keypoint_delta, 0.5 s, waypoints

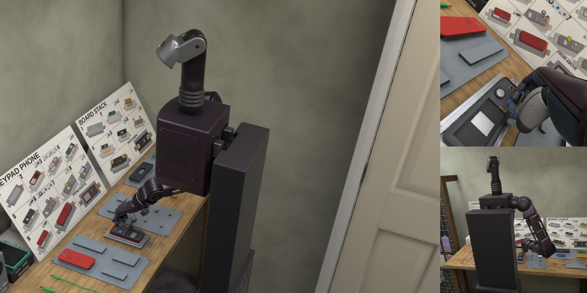R -232 1202 1338, -4 99 -9, -98 -2 17, 0, tips 15 29 90, 15 46 92, 5 37 58, -8 34 51, -18 34 46. Base. Camera 2077, 5 53 85, 100 -9 0

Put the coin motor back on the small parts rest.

R522489510506500500497500500t500503499i500498499m500500501r500500500l500500500 B500500500
